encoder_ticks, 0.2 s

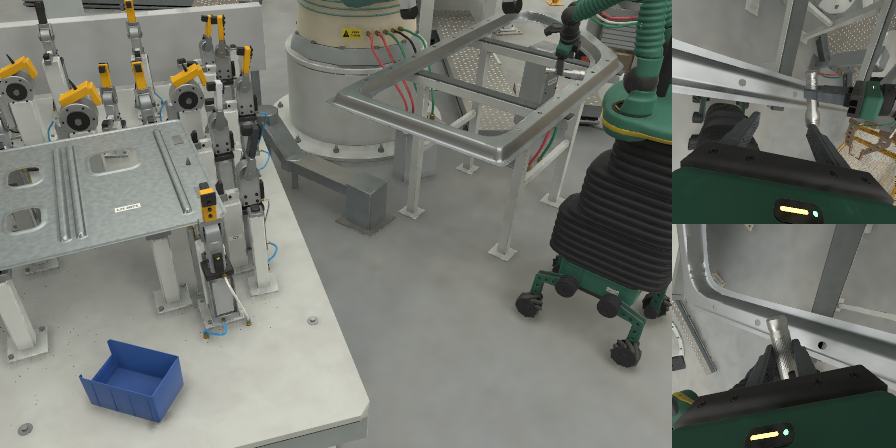R joints 15 30 13 104 22 56 -44, 470 -121 462, -9 42 -90, 43 -80 -42, 29. L joints -8 3 4 125 40 47 -13, 401 5 553, 10 -50 -86, 1 -87 50, 80. Torso joints 734. Base. Camera -419 2345 1442, 53 -60 -59, -75 -66 0
2219,2392,2199,3230,2298,2681,1551,29,1961,2083,2089,3469,2501,2579,1898,80,734,0,0,2048

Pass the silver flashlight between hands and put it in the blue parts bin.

2233,2394,2217,3231,2369,2696,1588,0,1999,2063,2068,3524,2615,2604,1756,80,734,0,0,2048
